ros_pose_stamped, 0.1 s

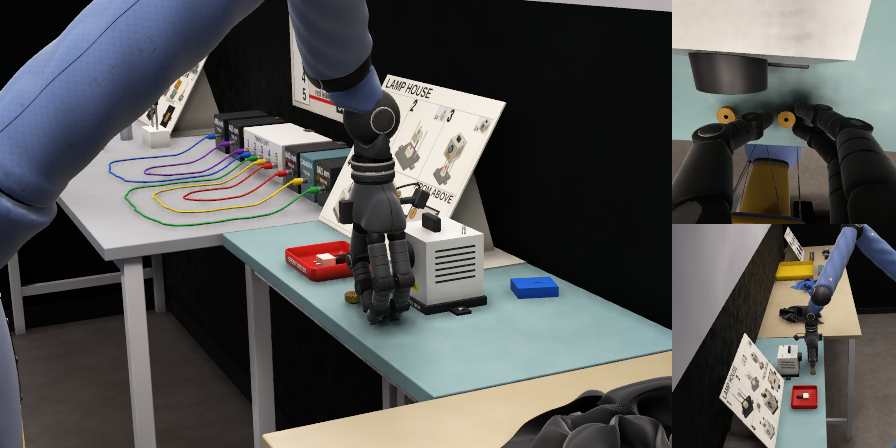R 665 3 22, 1 0 -100, 9 -100 0, 25, tips 0 -25 176, 15 23 178, -15 23 178. Base. Camera 170 -1401 525, 29 92 -25, 95 -31 -3
pose: {position: {x: 0.6652, y: 0.0033, z: 0.0219}, orientation: {x: 0.999, y: 0.047, z: 0.003, w: 0.000}}
gripper: {position: 0.0251}
thumb: {thumb_x: 0.0000, thumb_y: -0.0246, thumb_z: 0.1761}
index: {index_x: 0.0152, index_y: 0.0233, index_z: 0.1780}
middle: {middle_x: -0.0152, middle_y: 0.0227, middle_z: 0.1778}
base: {forward: 0.0000, left: 0.0000, turn_left: 0.000}

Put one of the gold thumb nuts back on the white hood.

pose: {position: {x: 0.6654, y: 0.0032, z: 0.0217}, orientation: {x: 0.999, y: 0.048, z: 0.002, w: 0.000}}
gripper: {position: 0.0156}
thumb: {thumb_x: 0.0000, thumb_y: -0.0175, thumb_z: 0.1761}
index: {index_x: 0.0152, index_y: 0.0154, index_z: 0.1780}
middle: {middle_x: -0.0152, middle_y: 0.0148, middle_z: 0.1778}
base: {forward: -0.0001, left: 0.0000, turn_left: 0.000}
